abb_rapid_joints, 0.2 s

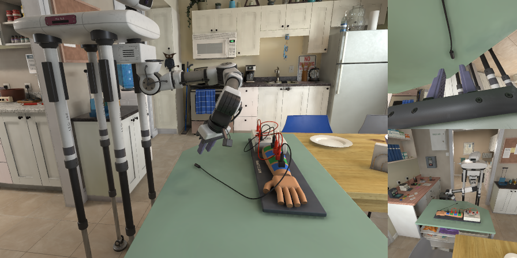R joints -6 97 102 100 60 99 131, 525 -270 89, -39 38 -84, -69 -72 0, 29. Torso joints 687. Base. Camera 625 -1049 392, -17 95 -27, 99 17 -3
MoveAbsJ [-5.5,96.8,101.6,100.5,60.3,99.1,130.8], vmax, fine, tool0;
g_MoveTo 28.9;
Set_torso [686.5];
Set_base [0.0,0.0,0.0];

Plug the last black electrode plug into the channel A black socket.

MoveAbsJ [-4.4,94.3,103.9,99.2,61.7,98.7,131.8], vmax, fine, tool0;
